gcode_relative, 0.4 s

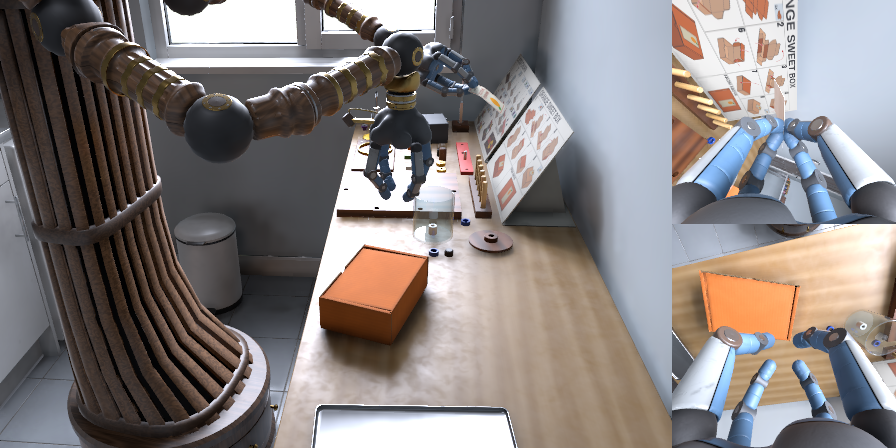R 705 -88 245, 0 0 -100, 72 69 0, 44, tips 0 -32 179, 31 0 179, 0 32 179, -31 0 179. L 797 483 319, 89 -27 -37, 45 66 60, 4, tips 0 11 179, 10 0 178, 0 -13 177, -10 0 179. Base. Camera 927 -1317 799, -25 85 -45, 96 27 -3

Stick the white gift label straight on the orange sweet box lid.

T1 G91 G1 X-0.2 Y-2.4 Z-0.1 A0.0 B0.0 C0.0 S44.2
T2 G91 G1 X-0.2 Y-2.6 Z1.3 A0.2 B0.0 C0.0 S0.0
T2 M100 (middle) 1.0 -0.1 0.0
M100 (base) -7.2 -66.2 -8.4
